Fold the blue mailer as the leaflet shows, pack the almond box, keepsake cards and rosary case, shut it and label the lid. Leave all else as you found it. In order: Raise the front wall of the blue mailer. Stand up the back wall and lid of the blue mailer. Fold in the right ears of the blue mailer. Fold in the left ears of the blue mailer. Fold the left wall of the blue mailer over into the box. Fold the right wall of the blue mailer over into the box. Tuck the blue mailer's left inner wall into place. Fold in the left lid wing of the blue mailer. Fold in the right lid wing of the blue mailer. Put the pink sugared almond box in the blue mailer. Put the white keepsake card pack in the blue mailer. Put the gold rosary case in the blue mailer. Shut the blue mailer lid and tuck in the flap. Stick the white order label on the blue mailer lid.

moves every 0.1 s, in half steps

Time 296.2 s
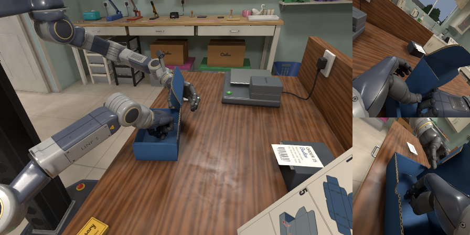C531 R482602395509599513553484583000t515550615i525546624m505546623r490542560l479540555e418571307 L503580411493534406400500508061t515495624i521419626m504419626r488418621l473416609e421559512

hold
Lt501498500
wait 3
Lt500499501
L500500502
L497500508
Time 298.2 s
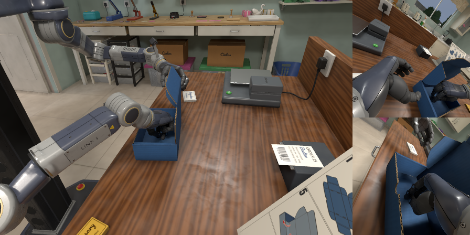C531 R482602395509599513553484583000t515549615i525546624m505546623r490542560l479540555e417571307 L493576447493534406400500507055t515489624i521419626m504419626r488418621l473416609e397560518

L496496509
hold
hold
L515510464t500499500m500501500r500502500l500502500
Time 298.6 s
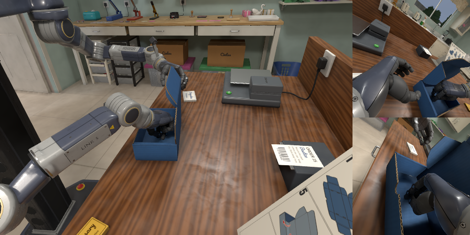C531 R482602395509599513553484583000t515549615i525546624m505546623r490542560l479540555e417571308 L494576446493534406400500507054t515488624i521419626m504419626r488418621l473417609e396559519

L527518432t500495500i500503500m500502500
L530520422t500498500i500502500l500501500
L525514427t500496500i500503500m500502500e549502488
L518508436t500501500i500499500m500500499e544496494
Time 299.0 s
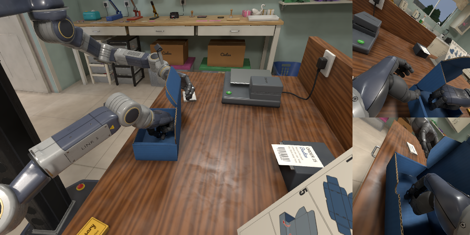C531 R482602395509599513553484583000t515549615i525546624m505546623r490542560l479540555e418571308 L500580430492534406400500508048t515484624i521422626m504421626r488420621l473418609e407561515

L510506443i500499500e536496492
L503504448m500499500
L501502451
L502500454
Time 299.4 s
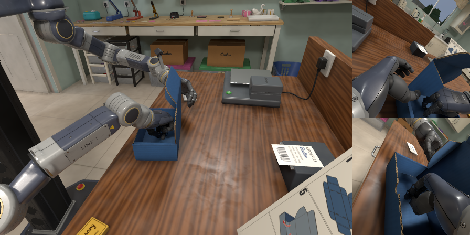C531 R482602395509599513553484583000t515549615i525546624m505546623r490542560l479540555e417571308 L501581418493534406400500508051t515486624i521421626m504420625r488420621l473418609e414561513

L505500460
L504500476
L501500492
hold
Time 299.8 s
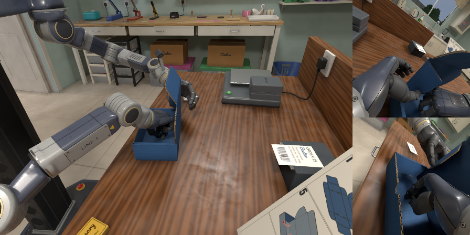C531 R482602395509599513553484583000t515549615i525546624m505546623r490542560l479540555e417571308 L501581414493534406400500508051t515486624i521421626m504420625r488420621l473418609e418560512

Lt500499500
Li500504500m500504500r500504500l500504500
L499500496i500505500m500505500r500505500l500505500
Li500505500m500505500r500505500l500505500
L499500496i500506500m500505500r500505500l500505500
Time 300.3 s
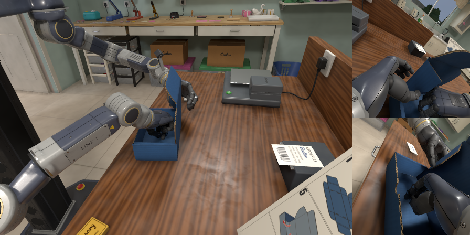C531 R482602395509599513553484583000t515549615i525546624m505546623r490542560l479540555e417571308 L501581414493534406400500508046t515486624i521425626m504425625r488425621l472423609e418560512

L499498496i500506500m500505500r500504500l500505500
L499498496i500506500m500505500r500504500l500505500
L499500496t501500500i500506500m500505500r500504500l500505500
L499500496i500506500m500505500r500504500l500505500
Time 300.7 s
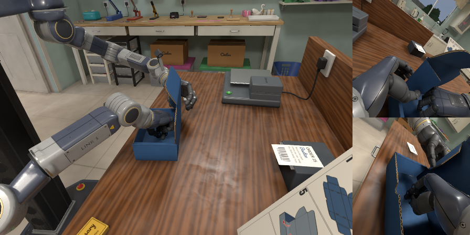C531 R482602395509599513553484583000t515549615i525546624m505546623r490542560l479540555e417571308 L501580413493534406400500508039t514486624i521433626m504431625r488430621l472429609e418560512

L499500494i500506500m500505500r500504500l500505500
Li500506500m500505500r500504500l500505500
Rm499506503 L499500496i500506500m500505500r500504500l500505500
L499500496i500506500m500505500r500504500l500505500
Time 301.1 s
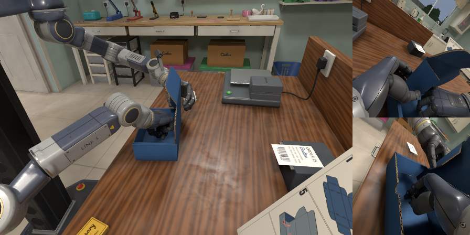C531 R482602395509599513553484583000t515549615i525546624m504546623r490542560l479540555e417571308 L501580412493534406400500508032t515486624i521441626m504438625r488435621l472436609e419559512

L499500496i500506500m500505500r500504500l500505500
L499500496i500507500m500505500r500504500l500505500
L499500496m500505500r500504500l501505500
Rm500506503 L501500496i500503499m500505500r500504500l501506500
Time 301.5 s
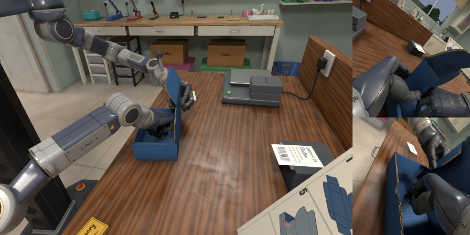C531 R482602395509599513553484583000t515549615i525546624m504546623r490542560l479540555e417571308 L501580412493534406400500508026t515486624i521447626m504444625r488441621l472443609e419559512

L503500496m500505500r500504500
Lt501483498i499508497m500502498r500511500l500507500
L502500498t502470494i499511495m500503497
Lt503464490i498515493m500505496
